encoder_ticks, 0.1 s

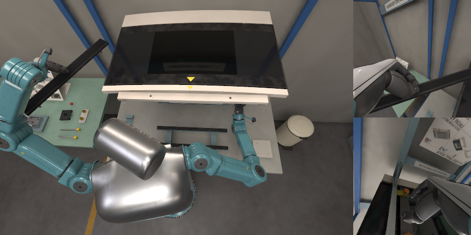R joints -39 51 24 104 -120 -52 21, 352 -568 520, 25 -29 92, 96 23 -18, 28, tips 15 17 124, 15 77 125, 6 43 74. L joints 140 40 -75 90 84 -114 105, 422 228 822, 41 -34 -84, -64 -77 0, 1, tips 15 -38 124, 21 -52 125, 4 -55 125. Torso joints 475. Base. Camera -134 -179 1336, 44 0 -90, -17 -98 -8
1608,2631,2323,3236,679,1461,2285,28,15,17,124,15,77,125,6,43,74,3645,2501,1192,3077,3008,747,3244,1,15,-38,124,21,-52,125,4,-55,125,475,0,0,2048

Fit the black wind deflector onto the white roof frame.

1607,2631,2324,3237,679,1461,2285,28,14,17,124,15,77,125,6,44,74,3711,2481,1133,3105,3107,814,3265,0,18,-53,118,20,-40,121,4,-51,123,475,0,0,2048
